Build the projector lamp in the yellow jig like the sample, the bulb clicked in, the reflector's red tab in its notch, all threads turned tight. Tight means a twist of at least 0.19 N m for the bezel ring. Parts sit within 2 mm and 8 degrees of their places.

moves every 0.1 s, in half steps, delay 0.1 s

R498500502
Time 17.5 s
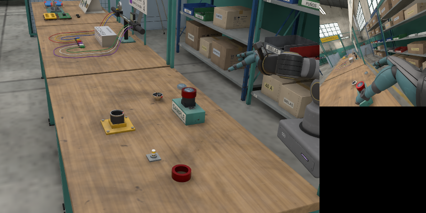C525 R563587530423542547546486588081t513490603i518589604m503590605e665587489

R498494502
R498480502e500482500
R498462502e500462500
R498444502e500444500
R498436502e500438500
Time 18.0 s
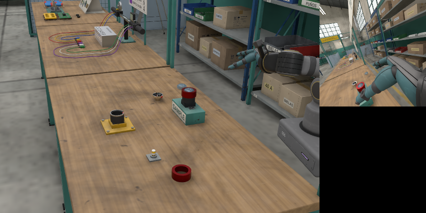C525 R563583530423542547546486588081t513490603i518589604m503590605e665582489

R498436502e500438500
R498446502e500442500
R498464502
hold
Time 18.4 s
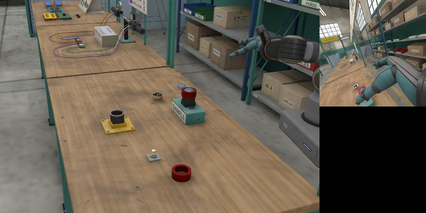C525 R563575530423542547546486588081t513490603i518589604m503590605e665575489

hold
hold
hold
B505494503
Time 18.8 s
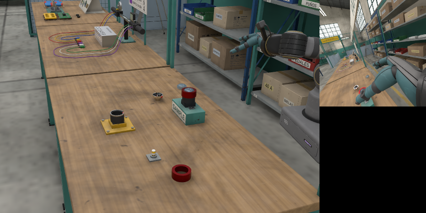C525 R563573530423542547546486588081t513490603i518589604m503590605e665572489

B514484510
B525471517
B532463522
B533462522
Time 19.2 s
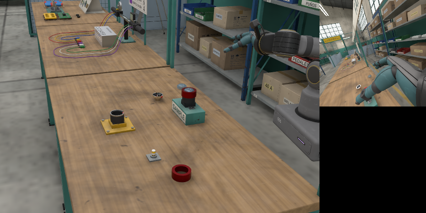C525 R554573534421542544542486590081t513490603i518589604m503590605e657572497

B528468519
B518479513
hold
B501498501
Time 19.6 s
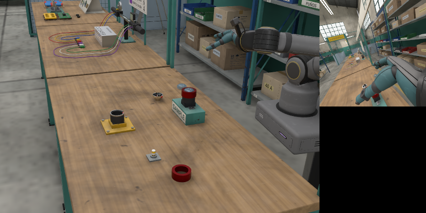C525 R544573538419543541539486591081t513490603i518589604m503590605e650572505

R504498498
B501498501
B502497502
B504496503
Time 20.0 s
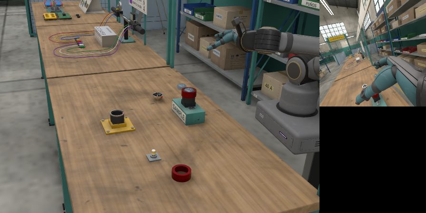C525 R545573537419542541539486591081t513490603i518589604m503590605e650572505

B504496502
B504495503
B504494503
B505494504
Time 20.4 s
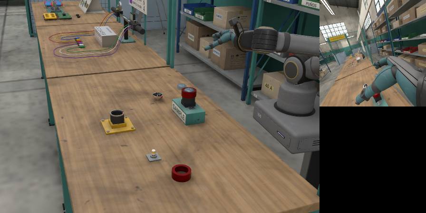C525 R543573538419542540538486591081t513490603i518589604m503590605e648572507

B506494504
B506493504
B507492504
B507492505
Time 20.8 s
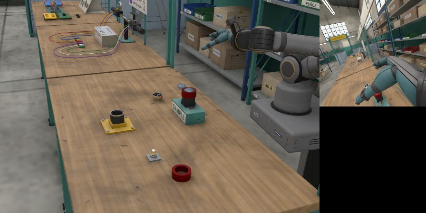C525 R540573539418542539537486592081t513490603i518589604m503590605e646572509

B507492505
B507491505
B507491505
B507491505
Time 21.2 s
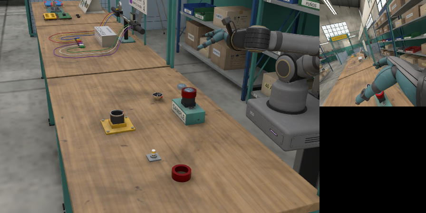C525 R537573540418542538536486592081t513490603i518589604m503590605e643572512

B508491505
B508491505
B508491506
B507492505
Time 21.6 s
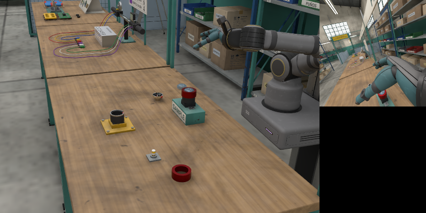C525 R533573542417542537534486593081t513490603i518589604m503590605e640572515

B507492505
B506492505
B506492505
B506492504
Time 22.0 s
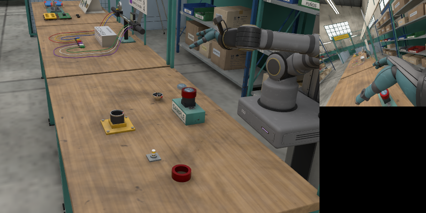C525 R530573542417542536533486593081t513490603i518589604m503590605e637572517

B506493504
B506494504
B505494504
B504495503
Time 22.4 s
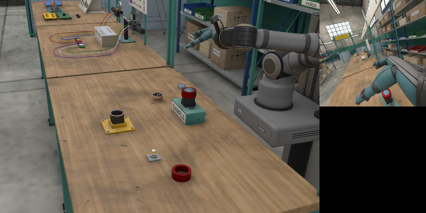C525 R528573543416542535532486594081t513490603i518589604m503590605e635572519

B503495502
B503496502
B503497502
B502498502
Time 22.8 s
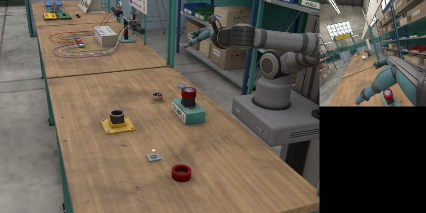C525 R526573544416542534531486594081t513490603i518589604m503590605e633572520

B502499501
hold
hold
hold
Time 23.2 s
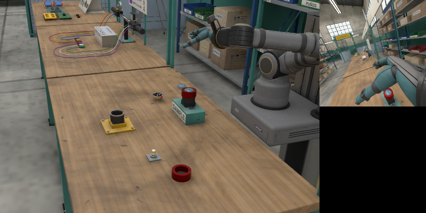C525 R526573544416542534531486594081t513490603i518589604m503590605e633572520

hold
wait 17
R496500500500498498500
R494502494498494494500
R488506484498484486500
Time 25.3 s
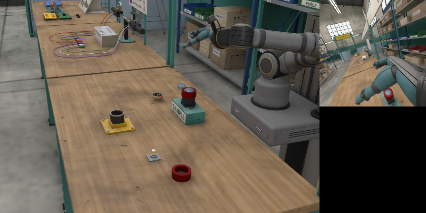C525 R526573544416543534531486594081t513490603i518589604m503590605e633572521

R482510472496472478500
R475514456493458468500
R471518439493444460500
R471520419493428454500
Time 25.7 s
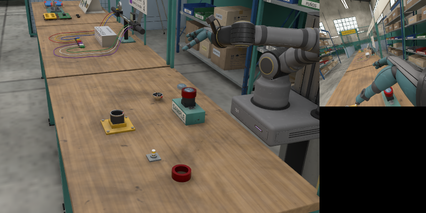C525 R523575538418553520515486598081t513490603i518589604m503590605e634565525

R474522400493414452500e497418574
R480520384493402454500
R486510378493392458500
R486490388497380470500e466410619
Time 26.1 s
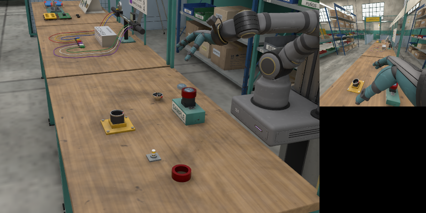C525 R519579522433573483467492594081t513490603i518589604m503590605e633552538

R477474418504374484500e454414631
R461476455510376502500
R444500485518386516500
R432542501524396526500
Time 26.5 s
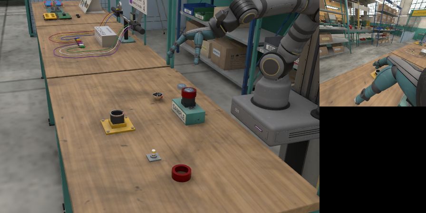C525 R517576508463579450416495554081t513490603i518589604m503590605e625540558

R428586505533406531500
R434628503539416535500
R448658499545428537500
R464674499549436537500
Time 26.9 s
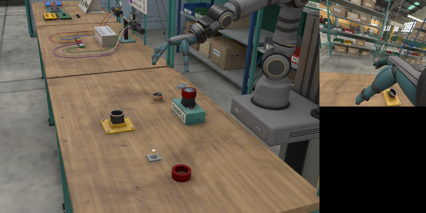C525 R507588508477583449403476504081t513490603i518589604m503590605e607536570

R480678498551444537500
R494670502551452535500e406524478
R502652506549458533500e423526467
R508628508542466527500e441524463
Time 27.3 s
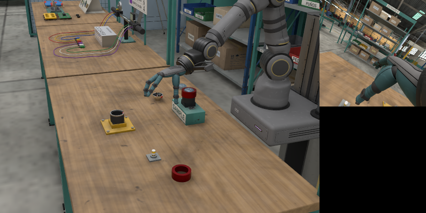C525 R504612508475589463412463471081t513490603i518589604m503590605e593538570

R510598510534472521500
R508568508524482516500
R506540508516490510500
hold
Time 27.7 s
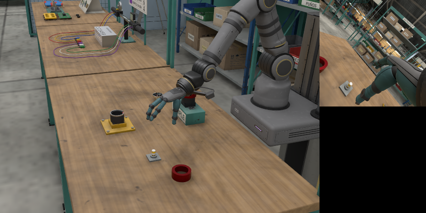C525 R505631510467592478424460448081t513490603i518589604m503590605e584542565

R500504502502498502500
hold
hold
hold
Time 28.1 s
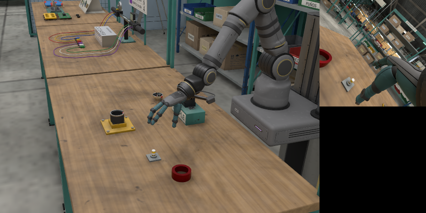C525 R505632510466592479426460446081t513490603i518589604m503590605e584542565

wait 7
Ri501500500m501500500
Ri502500500
Rm502500500
hold
hold
hold
hold
R490514492506500492500t500503501i500494501m500497500
R480530480512498482500t500508501i500488501m500491500
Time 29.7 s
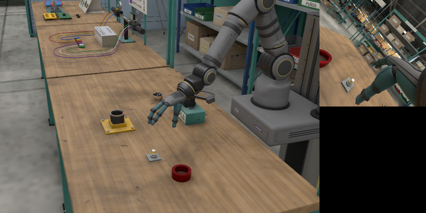C525 R505632510466592479426460446081t513490603i520589604m506590605e584542565

R467552467517496472500t500511501i500486501m500488500
R461566459519496466500t500512500i500488500m500488500
R463574461519496468500t500511500i500489500m500488500
R469574469516496474500t500511500i500489500m500488500
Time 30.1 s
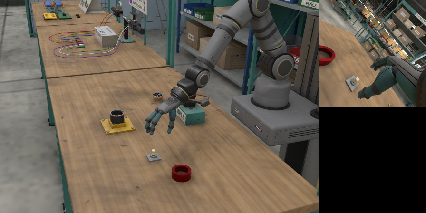C525 R502639506478596486422473443063t513500605i520574606m505578605e577546562

R482564482510498484500t500513500i500490500m500488500
R492550492t500511500i500495500m500493500
R496534498t500504500i500497500m500495500
R500522500t500503500m500496500
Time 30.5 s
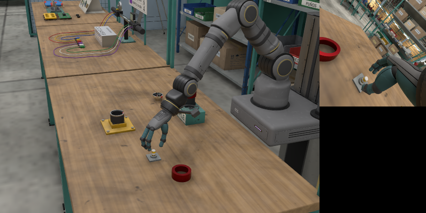C525 R498650502490599492421487440036t513515605i520563606m505564605e568554557

Ri500497500m500498500
Rt500506499i500496499m500497499
Rt500501500i500499500m500499500
Ri500501500
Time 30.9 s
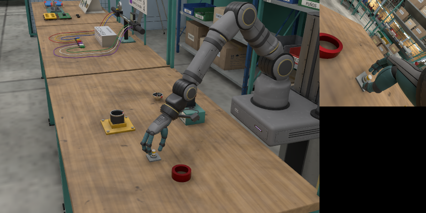C525 R498652502490599492421487440029t513518604i520559605m505561605e568555557

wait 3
R498500500t500505500i500495500m500495500
hold
Rt500505500i500495500m500495500
Rt500505500i500494500m500495500
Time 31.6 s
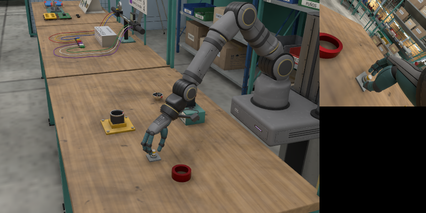C525 R498652502490599492421487440023t513521605i520557605m505557605e568555557

R498498502t500504500i500495500m500495500
Rt500504500i500494500m500495500
Rt500505500i500494500m500495500
Rt500505500i500496500m500496500
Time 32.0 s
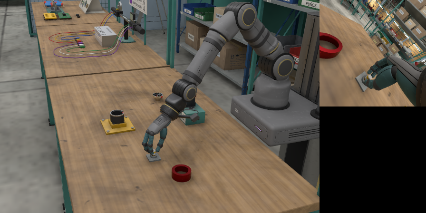C525 R498652502490599492421487440014t513525605i520551606m505552605e568555557

Rt500502500i500499500m500499500
R500496500t500505499i500497499m500497499
R498478500t501509497i499495498m500496498
R496456506t501511496i499494497m500494497
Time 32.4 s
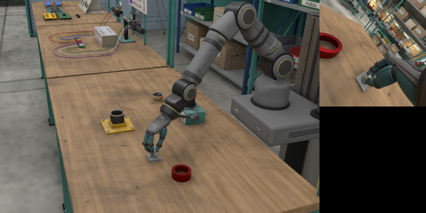C525 R498652502490599492421487440007t513529605i520548606m505548605e568555557

R482438526500500506500i499495498
R469430555498500512500i499494498
R449432583498502520500m499495498
R436440603496502522500
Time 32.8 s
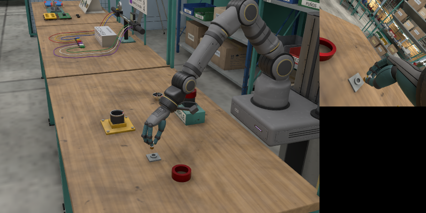C525 R496645505487599492421485440004t513530604i520547605m506548605e570552561

R428448615496502522500
R424456621496502518500
R422464623498500510500
R418472625500500502500
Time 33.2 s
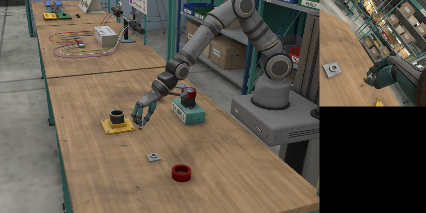C525 R484635524475596491423475442004t513530604i520546605m505547605e569551580

R414478628502500492500
R412484630502500484500
R416492627502500478500
R424500617502500478500
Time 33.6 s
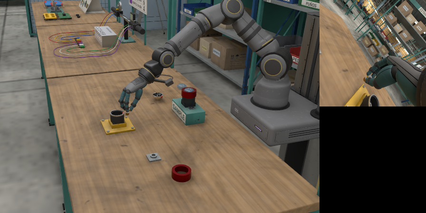C525 R473632540478597492423477441004t513530604i520546605m505547605e565559595

R444514589502500482500
R465524557
R482526526500500494500
R494520510
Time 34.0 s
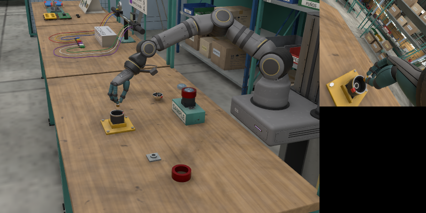C525 R464634557489599492421486441004t513530604i520546605m505547605e559572604

R498512502
R500506500
hold
hold
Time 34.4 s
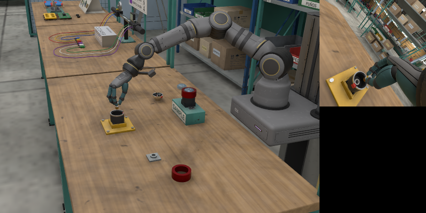C525 R463636557489599492421487441004t513530604i520546605m505547605e559573604

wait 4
R502508494504500498500
R502516488508500498500
R502530486
R500538492506500500500
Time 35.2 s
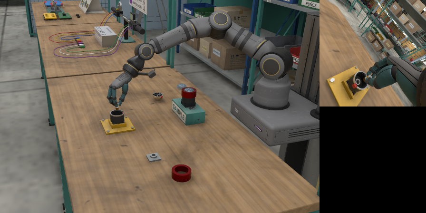C525 R463637557490599493420488441004t513530604i520546605m505547605e558573603

R500540496
R500536500
R502528500
R500520500
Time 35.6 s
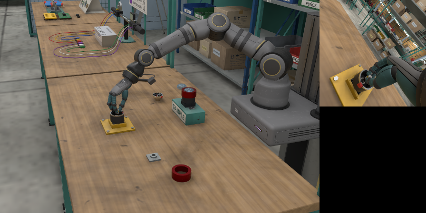C525 R463644556490599496420490440004t513530604i520546605m505547605e557575601

hold
hold
hold
hold
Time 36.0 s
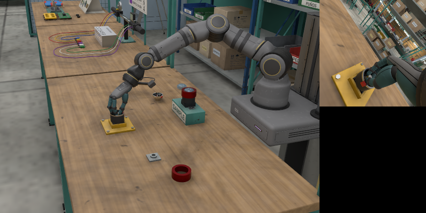C525 R463646556490599496420490440004t513530604i520546605m505547605e556576601

hold
R500498500t500505498i499497499m500498499
R500496500t500501500i500499500m500499500
Rt500499500i500501500m500501500
Rt500499500i500502500m500502500
Rt500498500i500503500m500503500
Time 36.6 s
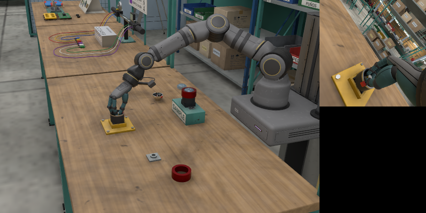C525 R463645556490599496420490440007t513528604i520547605m505548605e556575601

Rt500498500i500503500m500503500
Rt500497500i500503500m500503500
Ri500504500m500503500
hold
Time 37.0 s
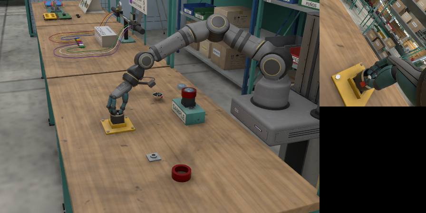C525 R463645556490599496420489440011t513527604i520550605m505551605e556575601

R500498500t500496500i500504500m500504500
R500496500t500495500i500504500m500505500
R500488500
R500480500t500494501i500504501m501505501
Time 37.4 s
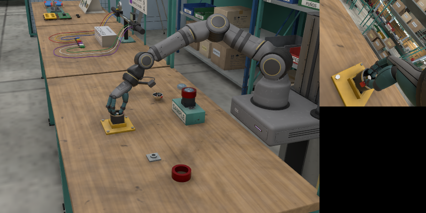C525 R463645556490599496420489440015t513526604i520554605m505554604e556575601

R502478500
R500480500i500501500m500500501
Rt500501500i500499500
Rm500498500
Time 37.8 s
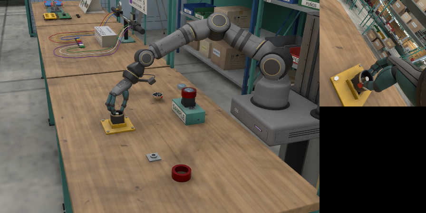C525 R463642556490599496420490440024t513520605i520557605m506558605e557574601

hold
hold
R506498506502500496500t500497500i500503500m500503500
R512498512504500492500t500492500i500509500m500508500
R518496516506500488500t500491500m500509500
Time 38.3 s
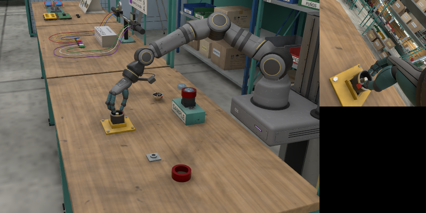C525 R464642556491599496420490440024t513521604i520557606m506558605e557573601

R518496518506500488500
R516496516506500488500t500497500
R514496514504500490500
R510496510
